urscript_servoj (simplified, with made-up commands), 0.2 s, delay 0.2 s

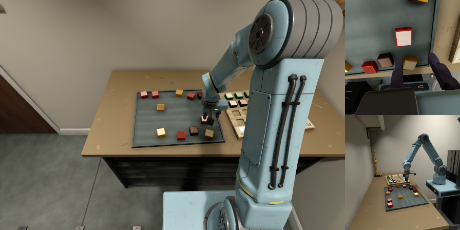R joints 4 27 9 123 -18 35 -3, 475 23 84, 1 -1 -100, 9 -100 1, 46. Torso joints 480. Base. Camera 16 183 662, 63 -1 -78, -2 -100 0
servoj([0.0628, 0.4726, 0.1516, 2.1441, -0.3063, 0.6087, -0.0462])
rq_move(92)
set_torso([0.480])
set_base([0.000, 0.000, 0.0000])

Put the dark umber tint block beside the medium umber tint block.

servoj([-0.1078, 0.4594, 0.1447, 2.2257, -0.2750, 0.5347, 0.1452])
